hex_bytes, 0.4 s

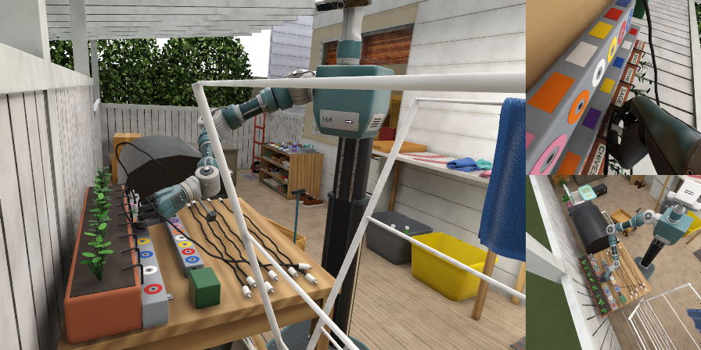R -313 346 790, -92 38 -5, 5 0 -100, 1, tips 15 37 106, 18 60 109, 6 46 62, -10 43 55, -23 42 51. Base. Camera 421, 2 25 97, 100 -6 0

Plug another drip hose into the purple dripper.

8087FF80A80D7EA7E7FFF800800800800800800800800800800800800800800800800800800
